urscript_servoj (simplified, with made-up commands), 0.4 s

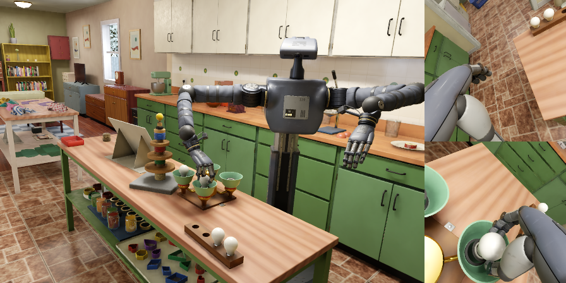R joints 69 92 -97 104 -59 39 116, 400 -418 139, 0 0 -100, 60 80 0, 42, tips 9 18 124, 24 75 126, 7 75 125, -9 40 60, -21 39 54. L joints 107 47 -107 104 83 -49 28, 574 141 317, 0 0 -100, -83 56 0, 96, tips 15 22 117, 21 -116 118, 4 -117 119, -12 -117 116, -28 -112 97. Torso joints 745. Base. Camera 1710 -280 663, -96 -8 -26, -9 100 3
right: servoj([1.2018, 1.6015, -1.6949, 1.8153, -1.0357, 0.6726, 2.0291])
right: rq_move(143)
right: set_thumb([0.009, 0.018, 0.124])
right: set_index([0.024, 0.075, 0.126])
right: set_middle([0.007, 0.075, 0.125])
right: set_ring([-0.009, 0.040, 0.060])
right: set_little([-0.021, 0.039, 0.054])
left: servoj([1.8609, 0.8181, -1.8705, 1.8153, 1.4525, -0.8495, 0.4899])
left: rq_move(0)
left: set_thumb([0.015, 0.022, 0.117])
left: set_index([0.021, -0.116, 0.118])
left: set_middle([0.004, -0.117, 0.119])
left: set_ring([-0.012, -0.117, 0.116])
left: set_little([-0.028, -0.112, 0.097])
set_torso([0.745])
set_base([0.000, 0.000, 0.0000])

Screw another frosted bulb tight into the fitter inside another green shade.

right: servoj([1.2093, 1.5064, -1.6568, 1.6750, -0.9241, 0.9568, 1.6416])
right: rq_move(112)
right: set_thumb([0.013, 0.012, 0.124])
right: set_index([0.024, 0.081, 0.125])
right: set_middle([0.007, 0.081, 0.125])
right: set_ring([-0.009, 0.040, 0.063])
right: set_little([-0.021, 0.039, 0.057])
left: servoj([1.8633, 0.8210, -1.8707, 1.8218, 1.4488, -0.8502, 0.4945])
left: set_thumb([0.016, 0.022, 0.117])
left: set_little([-0.028, -0.113, 0.095])
set_base([0.000, 0.000, 0.0001])
